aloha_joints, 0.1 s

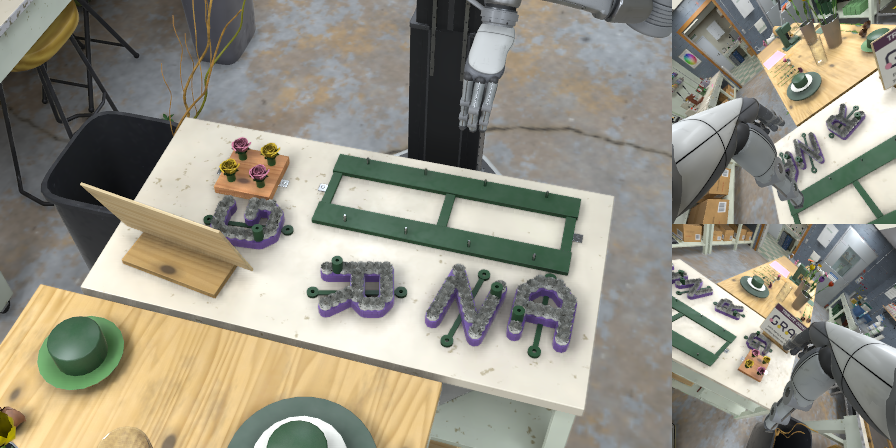R joints 13 111 25 130 -77 78 -129, 384 -299 468, 0 0 -100, 100 0 0, 104, tips 9 -10 133, 25 112 135, 7 113 135, -11 113 131. L joints 72 60 -48 117 63 -92 66, 666 211 406, 0 0 -100, -100 0 0, 104, tips 9 10 133, 25 -112 135, 7 -113 135, -11 -113 131. Torso joints 871. Base. Camera 1856 406 1460, -60 -25 -76, -33 94 -5
[1.261, 1.053, -0.830, 2.033, 1.097, -1.612, 1.146, 1.00, 0.009, 0.010, 0.133, 0.025, -0.112, 0.135, 0.007, -0.113, 0.135, -0.011, -0.113, 0.131, 0.220, 1.942, 0.430, 2.270, -1.352, 1.359, -2.254, 1.00, 0.009, -0.010, 0.133, 0.025, 0.112, 0.135, 0.007, 0.113, 0.135, -0.011, 0.113, 0.131, 0.871, 0.000, 0.000, 0.000]

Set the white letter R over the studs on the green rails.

[1.261, 1.061, -0.824, 2.050, 1.102, -1.619, 1.155, 1.00, 0.009, 0.010, 0.133, 0.025, -0.112, 0.135, 0.007, -0.113, 0.135, -0.011, -0.113, 0.131, 0.234, 1.924, 0.442, 2.279, -1.351, 1.385, -2.246, 1.00, 0.009, -0.010, 0.133, 0.025, 0.112, 0.135, 0.007, 0.113, 0.135, -0.011, 0.113, 0.131, 0.871, 0.040, -0.012, -0.035]
